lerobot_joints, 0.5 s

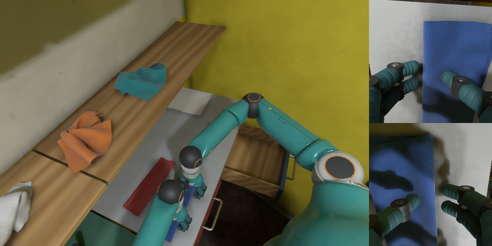R joints 106 58 -79 110 -91 82 70, 477 -117 849, 4 0 -100, -100 -8 -4, 26, tips 0 -22 145, 12 21 146, -12 21 146. L joints 98 37 -63 101 -102 97 88, 469 13 849, 5 0 -100, 99 9 5, 26, tips 0 22 145, 12 -21 147, -12 -21 146. Torso joints 403. Base. Camera 239 226 1659, 40 -58 -71, -86 -50 -7
{"right_j1.pos": 105.5, "right_j2.pos": 58.4, "right_j3.pos": -78.6, "right_j4.pos": 109.9, "right_j5.pos": -91.4, "right_j6.pos": 82.1, "right_j7.pos": 70.4, "right_grip.pos": 20, "right_thumb_x.pos": 0.0, "right_thumb_y.pos": -21.8, "right_thumb_z.pos": 145.3, "right_index_x.pos": 11.5, "right_index_y.pos": 21.1, "right_index_z.pos": 146.2, "right_middle_x.pos": -11.5, "right_middle_y.pos": 20.7, "right_middle_z.pos": 146.4, "left_j1.pos": 97.6, "left_j2.pos": 37.3, "left_j3.pos": -63.2, "left_j4.pos": 101.2, "left_j5.pos": -101.7, "left_j6.pos": 97.4, "left_j7.pos": 87.7, "left_grip.pos": 21, "left_thumb_x.pos": 0.0, "left_thumb_y.pos": 22.0, "left_thumb_z.pos": 145.4, "left_index_x.pos": 11.5, "left_index_y.pos": -21.1, "left_index_z.pos": 146.8, "left_middle_x.pos": -11.5, "left_middle_y.pos": -21.1, "left_middle_z.pos": 146.2, "t1.pos": 403.1, "forward.pos": 0.0, "left.pos": 0.0, "turn_left.pos": 0.0}

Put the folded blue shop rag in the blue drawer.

{"right_j1.pos": 104.6, "right_j2.pos": 57.8, "right_j3.pos": -79.0, "right_j4.pos": 109.2, "right_j5.pos": -92.4, "right_j6.pos": 81.3, "right_j7.pos": 69.8, "right_grip.pos": 20, "right_thumb_x.pos": 0.0, "right_thumb_y.pos": -21.2, "right_thumb_z.pos": 145.4, "right_index_x.pos": 11.5, "right_index_y.pos": 20.8, "right_index_z.pos": 146.2, "right_middle_x.pos": -11.5, "right_middle_y.pos": 20.5, "right_middle_z.pos": 146.6, "left_j1.pos": 96.7, "left_j2.pos": 37.1, "left_j3.pos": -63.9, "left_j4.pos": 100.9, "left_j5.pos": -102.7, "left_j6.pos": 96.6, "left_j7.pos": 87.7, "left_grip.pos": 21, "left_thumb_x.pos": 0.0, "left_thumb_y.pos": 21.4, "left_thumb_z.pos": 145.2, "left_index_x.pos": 11.5, "left_index_y.pos": -20.4, "left_index_z.pos": 147.0, "left_middle_x.pos": -11.5, "left_middle_y.pos": -21.5, "left_middle_z.pos": 146.3, "t1.pos": 403.2, "forward.pos": 0.0, "left.pos": -0.3, "turn_left.pos": 0.0}
